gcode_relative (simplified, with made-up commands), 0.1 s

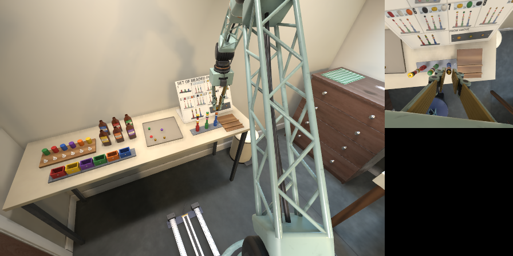R 841 -322 175, 0 0 -100, -22 -98 0, 22. Camera 57 178 803, 69 -28 -67, -38 -92 0

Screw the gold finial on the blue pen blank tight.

G91 G1 X0.0 Y0.0 Z0.0 A0.0 B0.0 C9.0 S22.1
